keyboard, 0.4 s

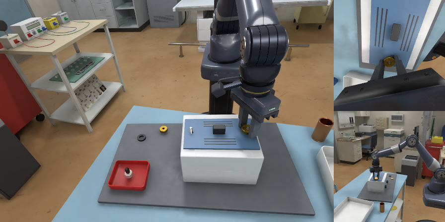R 167 393 378, 1 100 1, -35 0 94, 31. Base. Camera 1345, -7 63 77, 99 12 0

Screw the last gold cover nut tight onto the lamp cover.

> r6 q1 z10
